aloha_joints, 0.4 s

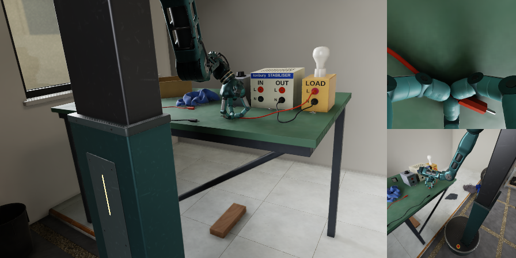R joints -25 17 78 -42 -98 -88, 466 95 -2, 1 -2 -100, -31 95 -3, 4, tips 0 -11 131, 7 4 135, -10 6 135. Torso joints 804. Base. Camera -435 -523 305, 70 65 -30, 66 -74 -8
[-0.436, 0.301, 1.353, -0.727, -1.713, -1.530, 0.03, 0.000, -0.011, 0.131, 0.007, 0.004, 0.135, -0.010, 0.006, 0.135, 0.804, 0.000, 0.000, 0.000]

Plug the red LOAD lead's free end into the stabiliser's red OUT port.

[-0.437, 0.303, 1.350, -0.726, -1.712, -1.530, 0.03, 0.000, -0.002, 0.126, -0.016, -0.009, 0.115, 0.012, -0.007, 0.116, 0.804, 0.000, 0.000, 0.000]
